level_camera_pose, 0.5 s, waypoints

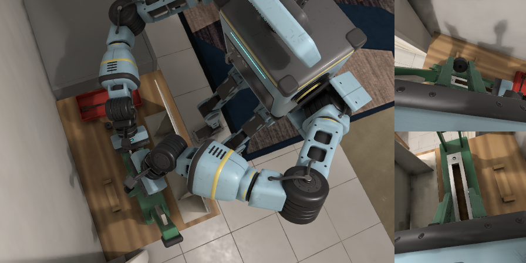R -54 1154 255, 28 70 -66, -92 0 -38, 31. L -65 973 149, -47 84 -27, -47 2 88, 25. Base. Camera 1264, 12 94 31, 99 -12 0
R487788314528570434408500462031 L484743287453584473453502588025 B500500500

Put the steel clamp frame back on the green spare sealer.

R487791314527570434407501463048 L484743287454585473453502588000
